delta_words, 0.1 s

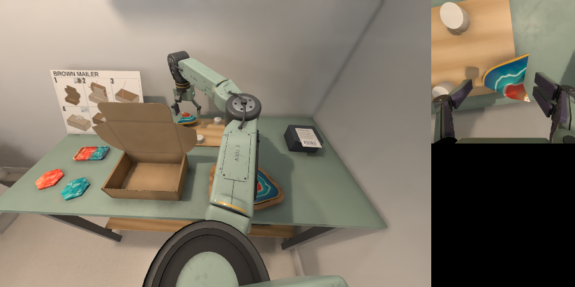R -143 438 621, 0 100 0, -98 0 21, 106. Base. Camera 515, 0 73 68, 100 0 0

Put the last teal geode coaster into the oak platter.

R down 4 tipaway 0 B500500500
